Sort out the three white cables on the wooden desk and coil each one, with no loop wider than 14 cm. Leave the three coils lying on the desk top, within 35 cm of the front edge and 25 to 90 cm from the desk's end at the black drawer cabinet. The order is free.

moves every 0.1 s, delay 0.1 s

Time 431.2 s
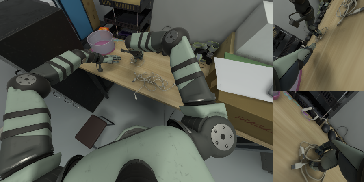C561 R502629395493600505543498590032t513516604i517560605m504561605r489555602e533551325 L450629370507599511428513431025t546413562i523380581m503371586r485379582e410560283

R497500511500495500500 L483496488
R497500511500495500500
R498500511500495501500
R498500510500495501500
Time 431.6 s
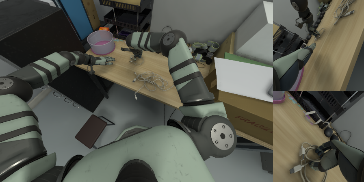C561 R500629400493600504536499593031t513516604i517560605m504560605r489554602e532553326 L444628366507599511428513431025t546413562i523380581m503371586r485379582e406559280

R499500505
hold
hold
hold
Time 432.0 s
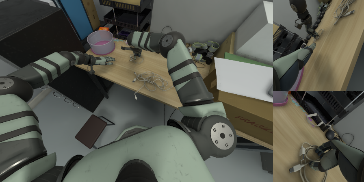C561 R500629402492600504532499595031t513516604i517560605m504560605r489554602e532553326 L444628366507599511428512431025t546413562i523380581m503371586r485379582e406559281

hold
hold
L501500500
hold
hold
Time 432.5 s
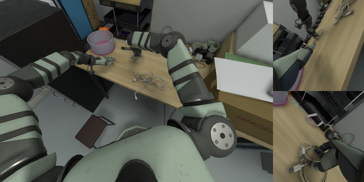C561 R500629402492600504533499595031t513516604i517560605m504560605r489554602e532553326 L444628367507599511428512431025t546413562i523380581m503371586r485379582e407559281

hold
R501497498500499500500
R500494497500498500500
R500489498500497500500
R500487498500495500500t500498500i500505500m500504500r500508500
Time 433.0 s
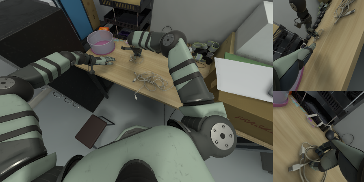C561 R500628401492600504531499595032t513516604i517560605m504560605r489555602e533551325 L444628366507599511428512431025t546413562i523380581m503371586r485379582e407559280

R501484498500493500500t500495500i500508500m500508500r500513500
R500484499500489500500t500492500i500511500m500510500r501512501
R494488501500477500500r500509500
R489495503500464500500r500506500e523502503
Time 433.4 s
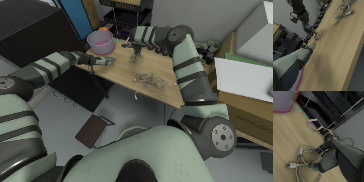C561 R500622401492600503520499598042t513512604i518567605m504567605r489565602e537547325 L444628366507599511428512431025t546413562i523380581m503371586r485379582e407559281

R487498504500458501500
R486498505500456501500
R486497505500456501500
R486498504501459501500
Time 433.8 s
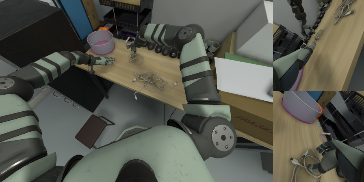C561 R493621404492600497456499590051t513508604i518571605m504571605r489571602e544550327 L444628366507599511428512431025t546413562i523380581m503371586r485379582e406559280

R492499501501474500500
R498499499500490500500
hold
hold
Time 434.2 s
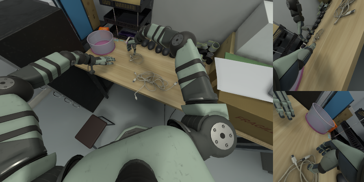C561 R491620404493600495430499571051t513508604i518571605m504571605r489571602e542554327 L444628366507599511428512431025t546413562i523380581m503371586r485379582e407559280

R500499499
L500499499
R498502499500498500500
R496507499500495500500
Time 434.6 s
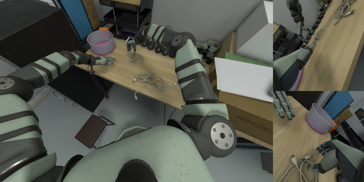C561 R490620405493600494430499572051t513508604i518571605m504571605r489571602e542555327 L444628366507599511428512431025t546413562i523380581m503371586r485379582e407559280

R495512499500494500500
R497514499500495500500
R498514498
R500513498501499500500
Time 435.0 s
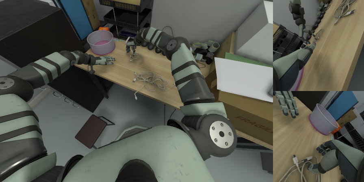C561 R489625405493600494425499566051t513508604i518571605m504571605r489571602e539560328 L444628366507599511428512431025t546413562i523380581m503371586r485379582e407559280

R501510498
hold
hold
Rt500503500i500499500m499499500r500498500
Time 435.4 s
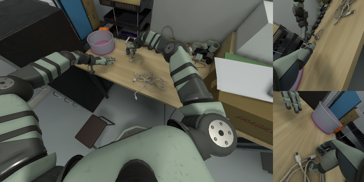C561 R489629405493600495424499565051t513508604i518571605m504571605r489571602e539563329 L444627366507599511428512431025t546413562i523380581m503371586r485379582e407559281

Rt500506500i500495500m500495500r500495500
R502499497t500509500i500492500m500491500r500491500
R503499497t500511500i500489500m500488500r500489500
R503499497t500511500i500489500m500489500r500489500
R502499497t500501500i500499500m499500500r500495500
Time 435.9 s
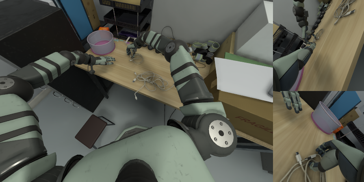C561 R489629405493600495425499566036t513516604i518564606m504563605r489563602e540562328 L444628366507599511428512431025t546413562i523380581m503371586r485379582e407559280

R502499496t500506499i500496499m500499500r500496500
R502499496t501511497i500493498m500497499r500496500
R502499497t501514497i500491498m500495499
R503499497
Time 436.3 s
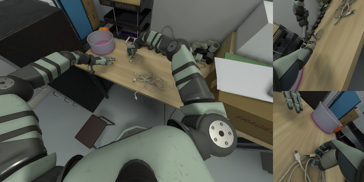C561 R490629404494600494424499566019t513526603i517555604m503559605r489555602e541561328 L444628366507599511428512431025t546413562i523380581m503371586r485379582e407559280

R503499496t500507498i500496499m500496499r500498500
R502499496i500496500m500497500r500498500
R501499497t500504499m500497500r500497500
Rm500498500
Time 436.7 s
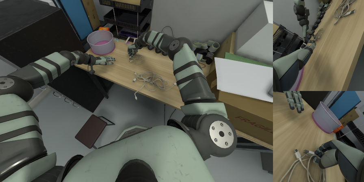C561 R491629403494600494425499566006t513534601i518550604m503554604r489552602e542560328 L444628366507599511428512431025t546413562i523380581m503371586r485379582e407559280

Ri500497499m500497500r500497500
Rt500501500
Rt500499501i500499500m500499500r500498500
Rt500497502i500500501m500500501r500498500
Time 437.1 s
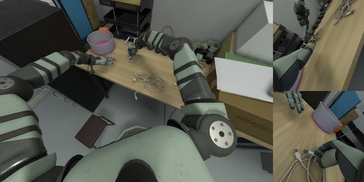C561 R491629403494600494425499566004t513534601i518549604m503552604r489549602e542560328 L444628366507599511428512431025t546413562i523380581m503371586r485379582e407559280

R502499498t500496502i500501501
Rt500496502
Rm500499500r500498500
Rt499496501
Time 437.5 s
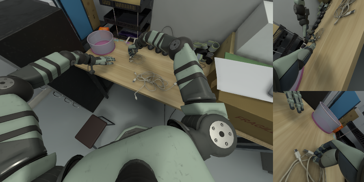C561 R491629403493600495424499566006t513532603i518550605m503552605r489548602e543560328 L444628366507599511428512431025t546413562i523380581m503371586r485379582e407559281

hold
hold
hold
hold
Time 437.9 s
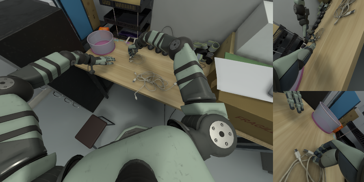C561 R491629403494600494425499566007t513532603i518550605m503552605r489546602e543560328 L444628366507599511428512431025t546413562i523380581m503371586r485379582e407559281

Rt499495501i500502500m500501500r500502500
Rt499488502i500508501m500507501r500509501
Rt499482502i500515501m500513501r500518500
Rt500481501i500515500m500513500
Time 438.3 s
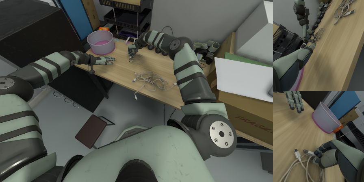C561 R491629403493600495425499566018t513527604i518557606m503557606r489554603e543560328 L444628366507599511428512431025t546413562i523380581m503371586r485379582e407559281

Rt500481501m500510500
Rt500483500r500508499
Rt499485500i500502500r500505500
Rt499487499
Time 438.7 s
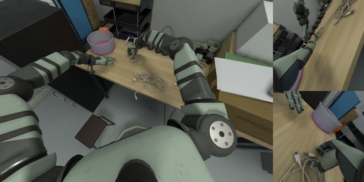C561 R491629403494600494425499566043t513512604i518567605m503567606r489567602e543560328 L444628366507599511428512431025t546413562i523380581m503371586r485379582e407559281

hold
Rt499493500
hold
R501500498t499497501
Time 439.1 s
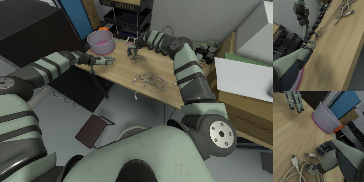C561 R491629403494600494425499566049t513506604i518568605m503567606r489568602e543560328 L444628366507599511428512431025t546413562i523380581m503371586r485379582e407559281

R502497498t499498501
R502492498t499499500
R502487498500501501500t499501500
R502483497500503500500t500505500
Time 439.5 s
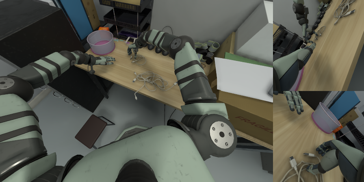C561 R492626403493600494425499566050t512505604i518568605m503567606r489568602e544557328 L444628366507599511428512431025t546413562i523380581m503371586r485379582e407559280

R503482495500505500500t501506500
R504480493501509500500t501505500
R504484493501509500500
hold
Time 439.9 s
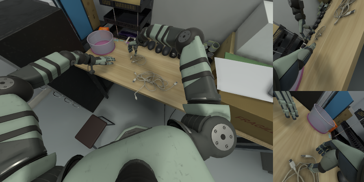C561 R493619401493600496433498574045t513510604i518568605m503567606r489568602e548549326 L444627366507599511428512431025t546413562i523380581m503371586r485379582e407559281

hold
hold
hold
R499500498501493500500t500502500i500498500m500497499r500498500
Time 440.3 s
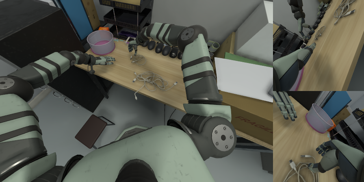C561 R493619401493600495433499574045t513511604i518568605m503567606r489568602e548549326 L444628366507599511428512431025t546413562i523380581m503371586r485379582e407559280

R497501497502485500500t500505500i500495500m500494499r500494500
R497503498502482500500t500508500i500491500m500491500r500491500
R497503498503482500500t500511500i500489500r500489500
R497503497503483500500t500509500i500495500r500494500
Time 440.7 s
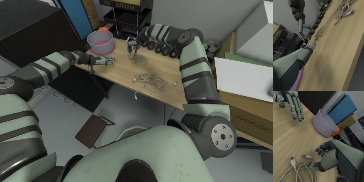C561 R492620401494600497417497556030t513517604i518560605m503560605r489560602e546553327 L444628366507599511428512431025t546413562i523380581m503371586r485379582e407559280

R497503497503483500500t500503500i500495500m500496500r500496500
R497503497503482500500t500501500i500499500m500499500
R497503498503482500500t500503499i500496499m500498499
R497503498502483500500t500501500i500499500m500498500
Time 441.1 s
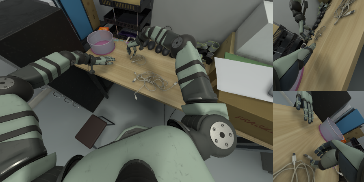C561 R490622400495600500405495532022t513522604i518555605m503557605r489556602e543559328 L444628366507599511428512431025t546413562i523380581m503371586r485379582e407559280

R497505497502484500500t500502500i500499500m500499500
R498507497501490500500t500506499i500497500m500498500
R500509497t500500501i500501500m500499500
R501510497t500499500i500501500
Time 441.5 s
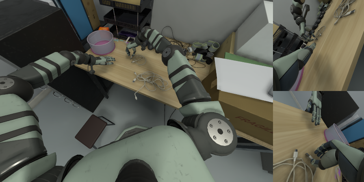C561 R490625400495600500402495517016t513526604i518553605m503555605r489556602e538569329 L444628366507599511428512431025t546413562i523380581m503371586r485379582e407559280

R501511497
R500507497t500499500m500501500
hold
R500499496501500500500
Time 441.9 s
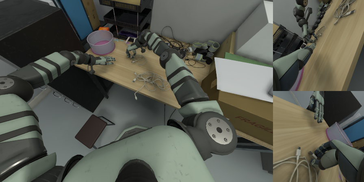C561 R489628400495600500402495517019t513523604i518555605m503555605r489556602e537572328 L444628366507599511428512431025t546413562i523380581m503371586r485379582e407559280

R501498496
hold
hold
hold
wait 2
